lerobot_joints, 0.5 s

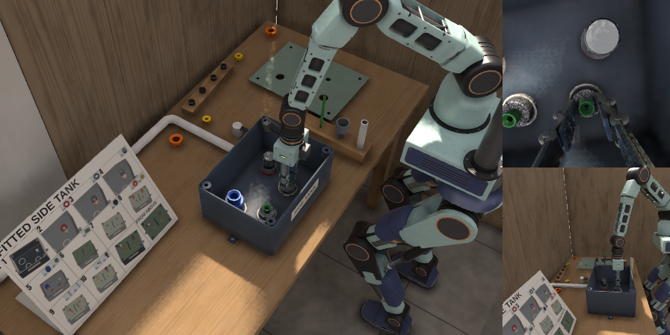R joints -40 50 -4 116 14 14 18, 366 246 49, 0 0 -100, 11 -99 0, 33. Torso joints 339. Base. Camera -113 1114 1324, 36 -52 -78, -82 -57 -1
{"j1.pos": -39.8, "j2.pos": 49.8, "j3.pos": -4.3, "j4.pos": 116.1, "j5.pos": 13.9, "j6.pos": 14.3, "j7.pos": 17.5, "grip.pos": 24, "t1.pos": 338.7, "forward.pos": 0.0, "left.pos": 0.0, "turn_left.pos": 0.0}

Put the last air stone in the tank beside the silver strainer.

{"j1.pos": -41.4, "j2.pos": 40.8, "j3.pos": -6.5, "j4.pos": 119.1, "j5.pos": 12.7, "j6.pos": 20.4, "j7.pos": 18.3, "grip.pos": 24, "t1.pos": 338.7, "forward.pos": 0.0, "left.pos": 0.0, "turn_left.pos": 0.0}
